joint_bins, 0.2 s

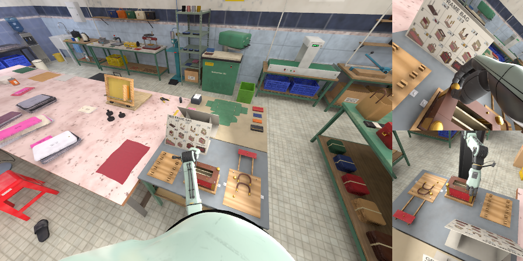R joints -31 9 94 -15 -69 25, 573 264 157, 0 1 -100, 99 12 0, 16, tips 20 40 148, 31 75 150, 9 75 149, -13 52 67. Torso joints 837. Base. Head 23 46. Camera 104 31 1011, 64 27 -72, 39 -92 0

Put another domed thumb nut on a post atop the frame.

116 134 120 98 110 185 2 128 128 128 128 128 128 128 128 128 128 128 128 128 128 128 128 128 128
